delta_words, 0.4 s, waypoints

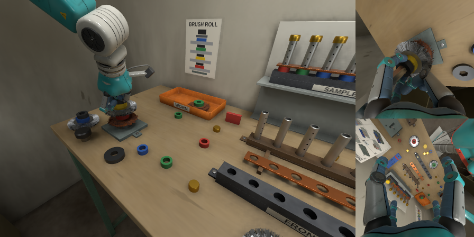R 369 -253 30, 0 100 0, -88 0 47, 126, tips 0 -73 123, 72 0 123, 0 72 123, -72 0 123. L -172 204 418, -17 90 41, 89 31 -32, 0, tips 0 -23 85, 29 0 125, 0 -30 126, -19 0 91. Base. Head 28 31. Camera 305, 0 52 85, 100 0 0

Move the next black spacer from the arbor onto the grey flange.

R right 0 L up 26 tipaway 0 open 1t500499501i486500496m500514496r500500500 B500500500 E499500
